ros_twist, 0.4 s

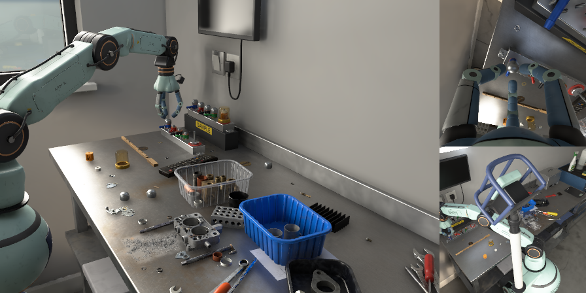R 565 351 83, 1 1 -100, -7 -100 -1, 29, tips 0 -22 147, 19 11 147, -19 11 146. Base. Camera -55 -1033 488, 49 80 -34, 85 -52 1

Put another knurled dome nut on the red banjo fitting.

twist: {linear: {x: -0.005, y: -0.007, z: 0.014}, angular: {x: 0.00, y: 0.00, z: 0.08}}
gripper: {position: 0.030}
thumb: {thumb_x: 0.000, thumb_y: -0.005, thumb_z: 0.000}
index: {index_x: 0.004, index_y: 0.003, index_z: 0.000}
middle: {middle_x: -0.003, middle_y: 0.003, middle_z: -0.002}
cmd_vel: {linear: {x: 0.000, y: 0.000}, angular: {z: 0.000}}
